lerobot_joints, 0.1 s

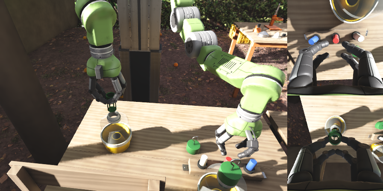R joints -20 19 67 30 112 156 42, 570 -22 1101, 0 -1 -100, 0 100 -1, 25, tips 18 -20 147, 18 21 146, -18 7 142, -18 -7 142. L joints 19 36 25 39 137 123 -158, 623 383 960, 0 0 -100, -10 -99 0, 33, tips 19 25 146, 18 -24 146, -18 -25 146, -18 24 146. Torso joints 800. Base. Camera 1006 135 1447, -80 -8 -60, -10 100 -1
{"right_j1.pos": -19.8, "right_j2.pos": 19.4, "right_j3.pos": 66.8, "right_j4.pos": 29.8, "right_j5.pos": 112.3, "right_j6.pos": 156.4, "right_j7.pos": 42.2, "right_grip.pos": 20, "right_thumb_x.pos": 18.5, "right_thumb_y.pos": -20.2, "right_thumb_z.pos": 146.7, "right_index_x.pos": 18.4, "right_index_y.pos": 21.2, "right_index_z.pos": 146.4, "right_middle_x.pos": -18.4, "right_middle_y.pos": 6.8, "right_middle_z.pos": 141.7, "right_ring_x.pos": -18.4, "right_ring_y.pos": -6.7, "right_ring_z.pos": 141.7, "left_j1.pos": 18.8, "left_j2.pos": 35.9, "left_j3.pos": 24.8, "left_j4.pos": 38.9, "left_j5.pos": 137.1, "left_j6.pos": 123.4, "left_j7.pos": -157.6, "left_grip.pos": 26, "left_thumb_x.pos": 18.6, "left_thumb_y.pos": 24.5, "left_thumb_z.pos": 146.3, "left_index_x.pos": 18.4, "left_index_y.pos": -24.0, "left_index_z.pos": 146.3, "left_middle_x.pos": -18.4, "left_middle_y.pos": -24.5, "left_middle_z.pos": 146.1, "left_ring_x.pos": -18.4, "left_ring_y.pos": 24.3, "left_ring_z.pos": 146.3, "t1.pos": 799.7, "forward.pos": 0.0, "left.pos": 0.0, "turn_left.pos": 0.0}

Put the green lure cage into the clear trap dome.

{"right_j1.pos": -19.9, "right_j2.pos": 19.0, "right_j3.pos": 65.3, "right_j4.pos": 31.8, "right_j5.pos": 113.3, "right_j6.pos": 155.5, "right_j7.pos": 43.3, "right_grip.pos": 9, "right_thumb_x.pos": 18.4, "right_thumb_y.pos": -8.8, "right_thumb_z.pos": 143.1, "right_index_x.pos": 18.4, "right_index_y.pos": 2.5, "right_index_z.pos": 139.4, "right_middle_x.pos": -18.4, "right_middle_y.pos": 4.5, "right_middle_z.pos": 140.9, "right_ring_x.pos": -18.4, "right_ring_y.pos": -4.5, "right_ring_z.pos": 140.9, "left_j1.pos": 18.7, "left_j2.pos": 35.9, "left_j3.pos": 24.8, "left_j4.pos": 38.9, "left_j5.pos": 137.1, "left_j6.pos": 123.5, "left_j7.pos": -157.6, "left_grip.pos": 26, "left_thumb_x.pos": 18.6, "left_thumb_y.pos": 24.8, "left_thumb_z.pos": 146.3, "left_index_x.pos": 18.4, "left_index_y.pos": -24.3, "left_index_z.pos": 146.0, "left_middle_x.pos": -18.4, "left_middle_y.pos": -24.9, "left_middle_z.pos": 146.1, "left_ring_x.pos": -18.4, "left_ring_y.pos": 24.7, "left_ring_z.pos": 146.2, "t1.pos": 799.8, "forward.pos": 0.2, "left.pos": 0.0, "turn_left.pos": 0.0}
